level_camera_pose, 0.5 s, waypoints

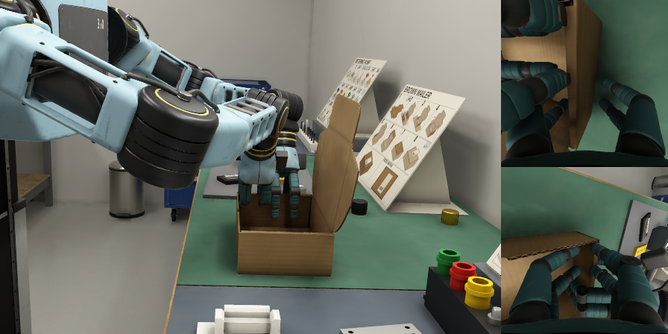R 16 284 1000, -5 80 59, -8 -60 80, 14, tips 18 -14 131, 19 16 132, -19 15 132, -19 -14 131. L 77 327 1024, 3 93 -36, -7 36 93, 46, tips 18 32 131, 19 -31 131, -19 -30 131, -19 31 131. Base. Camera 357, 1 22 98, 100 -4 0
R504571500495580559492440580014t500500500i500500500m500500500r500500500 L519582506503593464493536593046t500500500i500500500m500500500r500500500 B500500500

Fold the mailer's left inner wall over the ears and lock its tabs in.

R504571501494583556492444582000i500474489m500480493 L520582506503593464493537593047m500500499
